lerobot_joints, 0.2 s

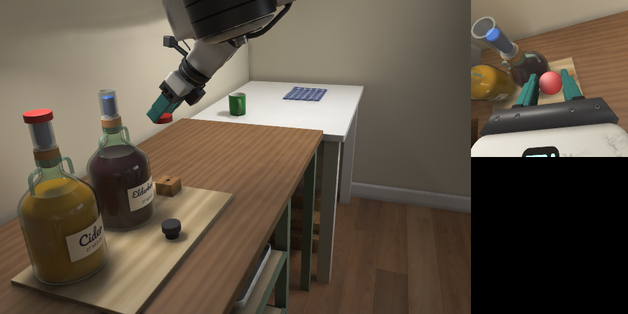R joints -44 77 102 115 -31 -65 109, 847 -130 262, 68 -18 -71, -25 -97 0, 45. Torso joints 564. Base. Camera 522 696 506, 17 -91 -38, -98 -17 -3
{"j1.pos": -43.8, "j2.pos": 77.5, "j3.pos": 102.4, "j4.pos": 115.4, "j5.pos": -31.1, "j6.pos": -64.5, "j7.pos": 108.9, "grip.pos": 48, "t1.pos": 564.4, "forward.pos": 0.0, "left.pos": 0.0, "turn_left.pos": 0.0}

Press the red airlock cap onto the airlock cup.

{"j1.pos": -45.3, "j2.pos": 82.7, "j3.pos": 98.0, "j4.pos": 115.8, "j5.pos": -38.4, "j6.pos": -65.3, "j7.pos": 110.7, "grip.pos": 33, "t1.pos": 564.5, "forward.pos": 0.0, "left.pos": 0.0, "turn_left.pos": 0.0}
